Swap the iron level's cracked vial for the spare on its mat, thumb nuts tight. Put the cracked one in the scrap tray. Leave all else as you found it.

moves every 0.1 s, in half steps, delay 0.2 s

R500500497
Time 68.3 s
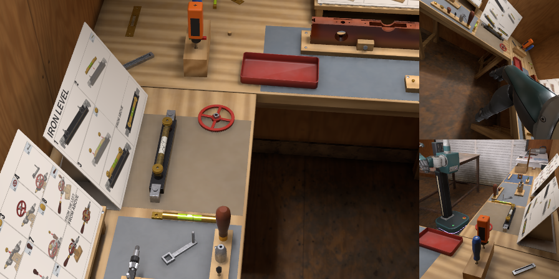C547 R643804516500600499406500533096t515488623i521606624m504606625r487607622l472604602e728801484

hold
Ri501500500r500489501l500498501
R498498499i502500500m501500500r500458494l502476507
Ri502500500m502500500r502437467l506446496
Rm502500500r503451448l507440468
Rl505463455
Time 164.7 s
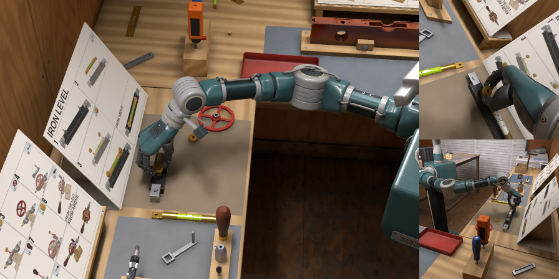C547 R459844541500600500415500448020t515530624i524565626m507564626r491540561l480539555e557809579

R503498497501544498500t501499500i500502500m500502500
R503498497500578500500t501499500i500503500m500502500l500500501e514476530
R503500497500592500500t500498500i500503500m500502500
R501500498500594500500t500497500m500503499e497488495
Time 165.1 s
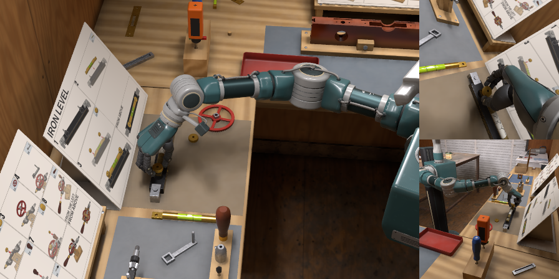C547 R460844540500600500412500452025t516527624i524567626m506567626r491540562l479539556e557808578

R500498497500596500500t499503500i500496500m500499499r499500504l500500503e486510473
R501500496499608502500t499505500i500494500m500499500
R501502496500612500500i500494500m500500501
R500496497502580501500t500501500i499499500m500499500
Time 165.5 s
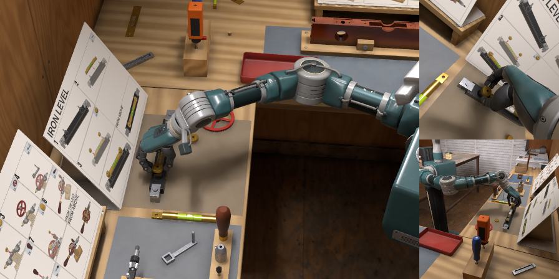C547 R460844541500600500401500515026t515527624i524567626m506568625r490540565l479539558e557804579

R501498498503530500500t501506498i499497498m500497498r500500499l500500499
R503498503501466498500t502512497i499494498m500494498r500500497l500500497
R504498501501420498500t503514496m500494498l501500497
R503498503500400500500t502511497m500496499r500500497
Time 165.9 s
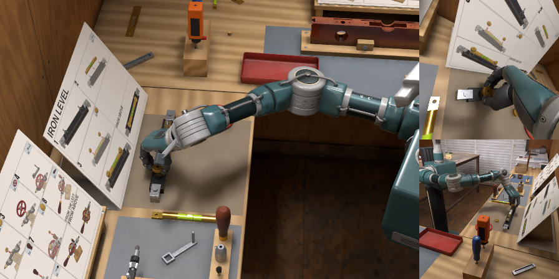C547 R459844540500600500416500554022t514529624i524565625m506566625r490540566l479539559e553803569

R503498500500398500500t500512496i499493498r500500497l501501497
R501498498500402500500t499514496i498492498m500495498
R501498498499404502500t498513496r500500497l500500498
R501498498499406502500r500501497l500500498
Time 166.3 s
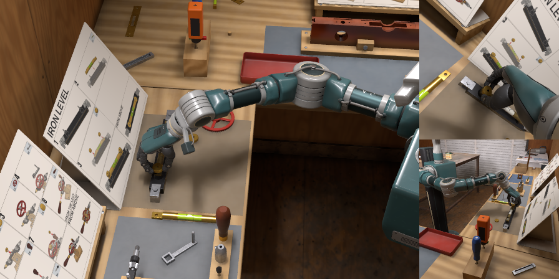C547 R460844540501600501400501491020t517530624i524565625m506566625r490540561l479540555e557808579

R500500497499428502500e484488473
R501500496499462502500
Rt499514496r500501498l500501499
hold
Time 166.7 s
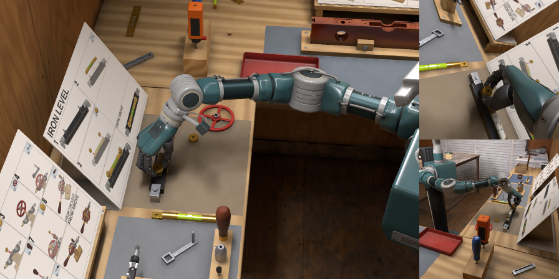C547 R460844541500600500420500441020t516530624i523565625m506565624r490541558l479540553e556810577

Rt498509497i500495498m500498499r500501498l500501499
R501498498500498500500t499506498i500496499r500501499
R501498498500492500500t500502500i500499500m500499500r500500501
R503498497501494498500t501500500i499501500m500501500l500499501
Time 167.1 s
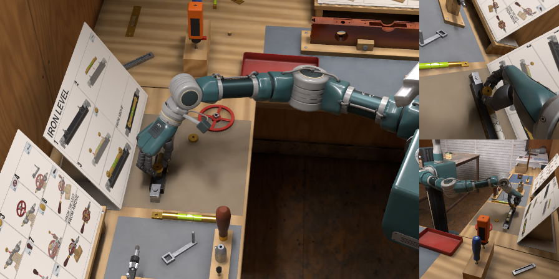C547 R460844541499600500421499439021t516530624i524565625m506566624r490542556l478541552e556809577

R501498498501530498500t500499500i499501500
R501498498500568500500t500499500i500502500m500502500
R503498497500590500500t500498500i500503500m500503500
R503500497500596500500t500497500i500503500e499498502
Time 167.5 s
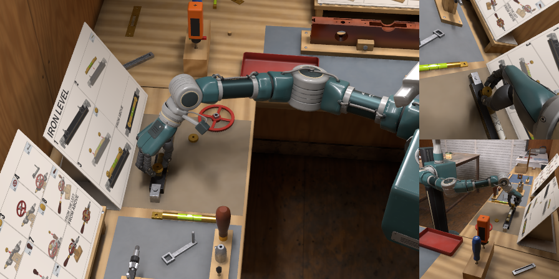C547 R459844541500600500415501448024t516528624i523567625m506567625r490542558l478540552e556808577

R501500496500600500500t499501500i500498500m500499501r500499507l501499506
R501500496499608502500t499505500i500495500m500496501r500499508l501499507
R501498496500616500500t499505500i500494500
R501498496500588500500t500499500i500499500m500495500
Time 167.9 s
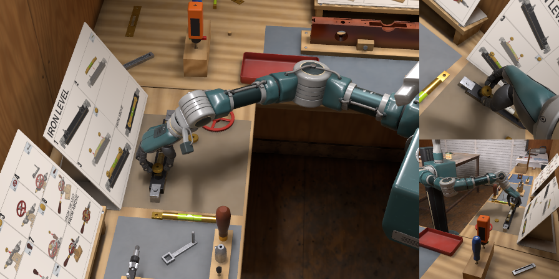C547 R460844541500600500401500512026t515527624i524568626m506568625r490541562l479539556e557807579

Rt501499500m500494500
R501500498500478500500t501504499i500496499m500498499
R503500500501428498500t501511497i499493498m500496497r500500499l500500499
R504500498501400498500t502516496i499491498m500493496r500500497l501500497
